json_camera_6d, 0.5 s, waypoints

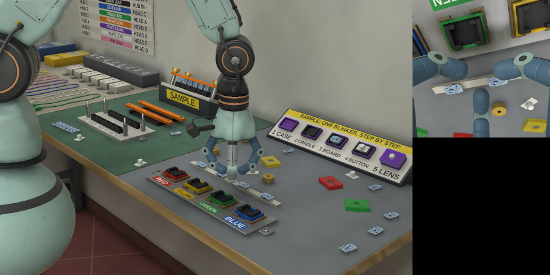R 53 79 1116, 0 93 36, 6 -36 93, 30, tips 0 -23 132, 19 11 132, -20 11 132. Base. Camera 1327, 0 -93 -36
{"arm": {"position": [0.053, 0.079, 1.116], "rotation": [-0.998, -0.025, 0.058, 0.062, -0.359, 0.931], "gripper": 0.030, "thumb": [0.000, -0.023, 0.132], "index": [0.019, 0.011, 0.132], "middle": [-0.020, 0.011, 0.132]}, "base": [0.000, 0.000, 0.000]}

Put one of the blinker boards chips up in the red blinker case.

{"arm": {"position": [0.039, 0.054, 1.187], "rotation": [-0.849, 0.189, -0.493, -0.529, -0.309, 0.791], "gripper": 0.029, "thumb": [0.000, -0.022, 0.132], "index": [0.020, 0.011, 0.132], "middle": [-0.019, 0.011, 0.133]}, "base": [0.000, 0.000, 0.000]}
